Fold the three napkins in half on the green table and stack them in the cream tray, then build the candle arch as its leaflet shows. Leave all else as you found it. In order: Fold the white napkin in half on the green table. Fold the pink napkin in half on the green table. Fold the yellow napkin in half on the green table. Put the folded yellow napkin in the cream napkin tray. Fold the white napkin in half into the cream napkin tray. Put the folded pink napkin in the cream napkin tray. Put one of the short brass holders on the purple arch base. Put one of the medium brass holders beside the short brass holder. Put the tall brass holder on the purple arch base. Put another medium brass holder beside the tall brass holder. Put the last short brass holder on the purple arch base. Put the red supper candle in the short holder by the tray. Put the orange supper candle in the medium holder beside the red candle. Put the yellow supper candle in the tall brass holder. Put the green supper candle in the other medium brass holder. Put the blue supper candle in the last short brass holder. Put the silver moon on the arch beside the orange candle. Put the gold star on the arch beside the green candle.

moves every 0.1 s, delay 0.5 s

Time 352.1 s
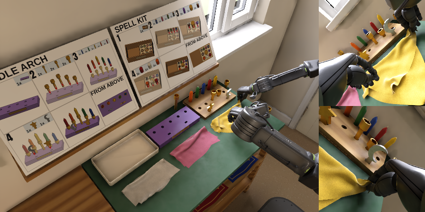C546 R621766517500600500435500576000t512538604i518543606m503541607r489538602l476540592e705690496 L601757472493599508563510423000t512452602i520461602m503462601r489457602l477456592e583677395

L502501499498520500500t502503500i499498501m501497501
L501502499498520499500t502505499i499495500m500495500r500495500l500495500
L501502499498521499500t501502499i498498500m500498500r500497500l500498500e495502492
L502502500498521499500t501505499i498495500m500495500r500494500l500495500e495504493
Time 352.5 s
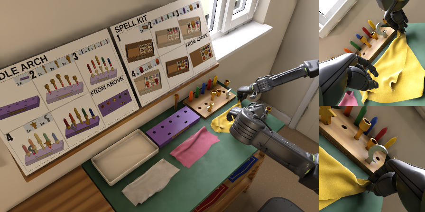C546 R621766517500600500435500576000t512538604i518543606m503541607r489538602l476540592e705690496 L602758472495600507548508413008t509470606i522450604m502450604r489451602l477449592e581677392

L502502500498521499500t501503499i498497500m500498500r500497500l500497500e495506494
L502501500498521499500t501506500i499494501m500495501r500495500l500494500e496507496
L502501500499520499500e497506497
L502501500499519499500t501505500i499495500m501495500r500495500l500495500e497508498
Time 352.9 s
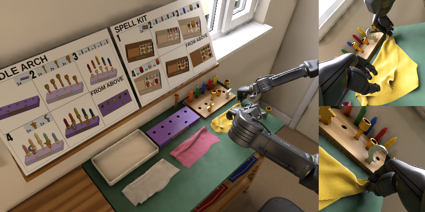C546 R621766517500600500435500576000t512538604i518543606m503541607r489538602l476540592e705690496 L602758472497600505527506404019t511476606i521445605m503445605r489445602l477443592e579678390

L502501499499518500500i499497500m501496500r500496500l500496500
L502501499499517500500t500504500i499496500m500496500r500496500l500496500
L502501500499516500500m500497500r500497500l500497500
L502501500499515499500t500504500i500497500m500497500r500496500l500497500
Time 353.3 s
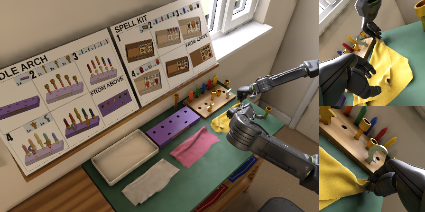C546 R621766517500600500435500576000t512538604i518543606m503541607r489538602l476540592e705690496 L603759472499600503503503400028t512481605i519440605m503440605r489440602l477438592e577679388

L502501500499513499500
hold
Lm500499500
hold
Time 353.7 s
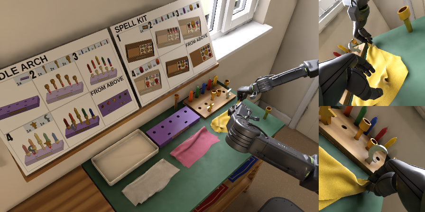C546 R620766517500600500435500576000t512538604i518543606m503541607r489538602l476540592e705690496 L603760472500600501482501402039t512486605i518435605m503435605r489435602l477433592e577681387

hold
hold
L502500499t500501500i500498500m500498500r500499500l500498500
L504501499500502501500
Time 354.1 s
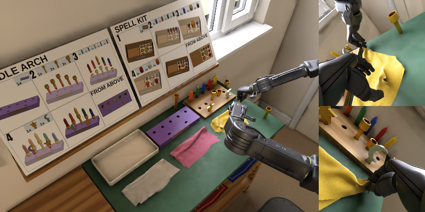C546 R620766517500600500435500576000t512538604i518543606m503541607r489538602l476540592e705690496 L604760473501600500467500406045t512490605i518432605m503432605r489431602l476430592e576685387

L506501500500503501500t500501500m500499500
L507502500500504501500t500503500i500497500m500498500r500497500l501498500
L508502500500504500500i500498500
L508502500500505500500
L508502500500505500500
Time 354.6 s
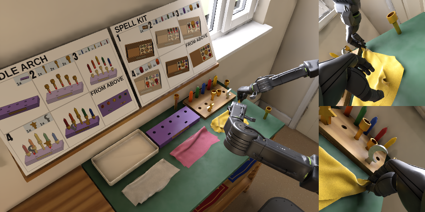C546 R621766517500600500435500576000t512538604i518543606m503541607r489538602l476540592e705690496 L604760473501600500466500406046t512490605i518431605m503431605r489431602l476429592e576685387

L507502500500504500500t500503500i500497500m500497500r500497500l500498499
L507502500500504500500
L507502500500504500500
L508502500500505500500
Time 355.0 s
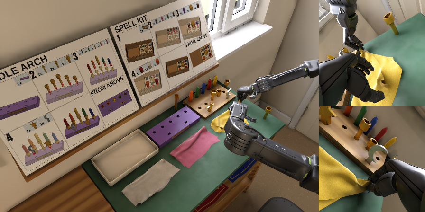C546 R621766517500600500435500576000t512538604i518543606m503541607r489538602l476540592e705690496 L606761473500600500462500407052t512493605i518428605m503429605r489428602l477426592e576686388

L508503500500504500500t500503500i500498500m500497500r500498500l499495498
L508503500500504500500
L508502500500504500500i500498500m500498500
L507502500500504500500
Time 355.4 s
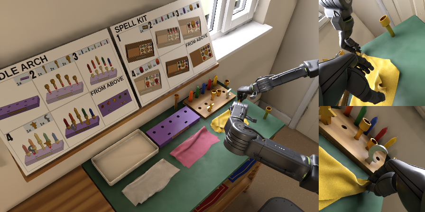C546 R620766517500600500435500576000t512538604i518543606m503541607r489538602l476540592e705690496 L608762473500600500458500409056t512495605i518426605m503426605r489425602l478426592e576687388

L507502500501504500500t500501500i500498500m500499500r501498500l499496499
L507503500501504500500t500502500m500498500l499495498
L507504500500504500500
L507504500500504500500
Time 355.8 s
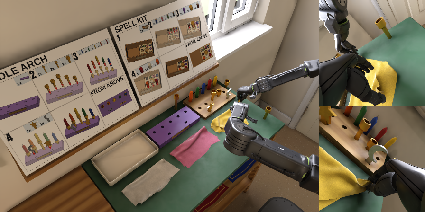C546 R620766517500600500435500576000t512538604i518543606m503541607r489538602l476540592e705690496 L610763474500600499454499411061t512497605i518424605m503424605r489423602l477425592e577689390

L506504500500504500500
L506504499l501500500
L505505499500503501500
L504506499
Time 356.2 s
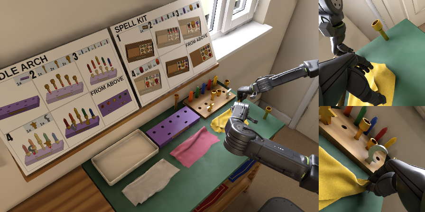C546 R621766517500600500435500576000t512538604i518543606m503541607r489538602l476540592e705690496 L613764474500600500449500414065t512499605i518422605m503422605r490422602l477421590e577691391

L504506499
L503506500500501500500
L502506499
L501507499
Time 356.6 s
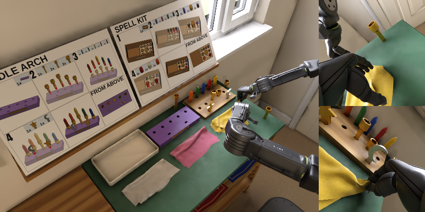C546 R621766517500600500435500576000t512538604i518543606m503541607r489538602l476540592e705690496 L615766474500600500445500416066t512500605i518422605m503421605r490421602l477420590e577693392

L501507499
L501506499
L500504499
L500504499
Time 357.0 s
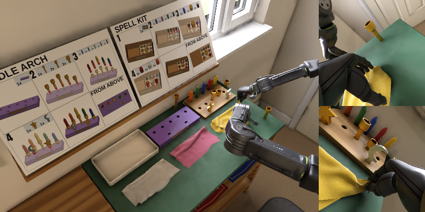C546 R621766517500600500435500576000t512538604i518543606m503541607r489538602l476540592e705690496 L616768474499600500444499417066t512500605i518422605m503421605r490421602l477420590e578694392

L500504499
hold
L500499499
Li500499500
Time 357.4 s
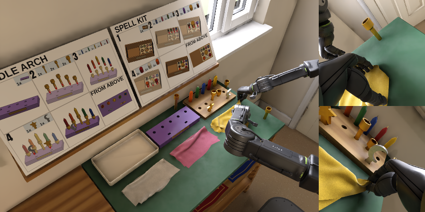C546 R621766517500600500435500576000t512538604i518543606m503541607r489538602l476540592e705690496 L616770474499600500444499417066t512500605i518422605m503421605r490421602l477420590e578696393

Lt501500500
L501500499
hold
hold
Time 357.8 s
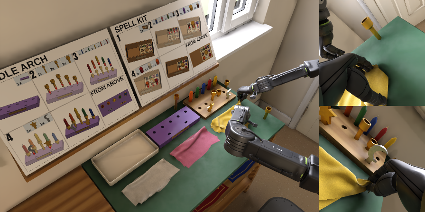C546 R621766517500600500435500576000t512538604i518543606m503541607r489538602l476540592e705690496 L616771475499600500444500417066t512500605i518422605m503421605r490421602l477420590e578696393

hold
Lm500500501
L500501499
hold
L500502498
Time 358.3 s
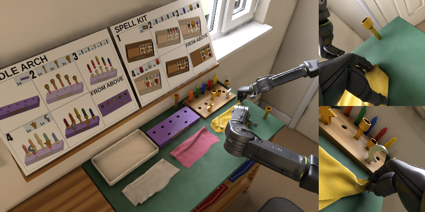C546 R621766517500600500435500576000t512538604i518543606m503541607r489538602l476540592e705690496 L616771475499600500444500417066t513500605i518421605m503422605r490421602l477420590e578696393

hold
Lt500499500i500502500m500502500r500501500l500507502
L501502499t500496500i500504500m500505500r500504500l500511502
Li500505500
Lt500496500i500505500r500504500l500506500
Lt500496500i500505500m500505500r500504500l500505500
L500502498i500505500m500505500r500504500l500505500
Lt500496500i500505500r500505500l500505500
Lt500496500i500505500m500505500r500505500l500505500
